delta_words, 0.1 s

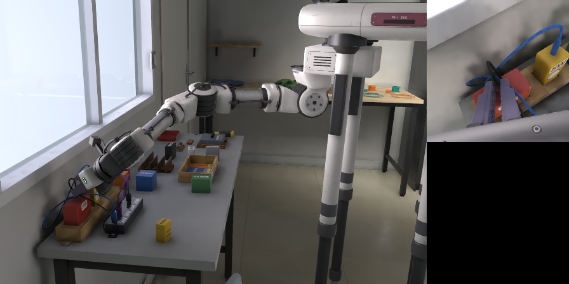R -362 456 1094, -69 62 37, 48 0 88, 10. Base. Camera 1400, 0 27 96, 100 -1 0

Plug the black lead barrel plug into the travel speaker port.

R down 7 tipaway 0 close 10 B500500500
